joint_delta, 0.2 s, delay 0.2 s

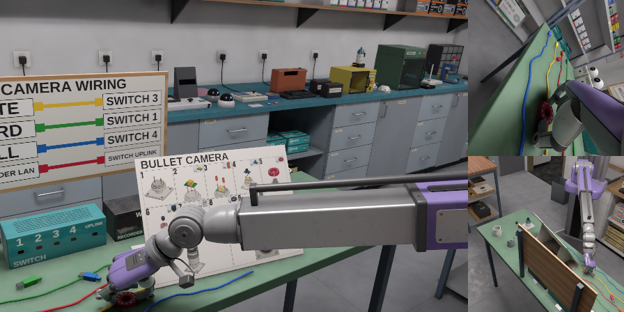R joints -25 79 277 2 -37 -34, 837 363 -1, 26 -21 -94, 64 77 0, 15, tips 17 24 104, 17 75 105, 7 33 77, -8 30 70, -17 31 62. Torso joints 694. Base. Camera 300 890 604, 47 -81 -35, -85 -53 8

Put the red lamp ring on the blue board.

R501511490499487499497t500502500i501497499m500500501r500500499l501500501 B500500500
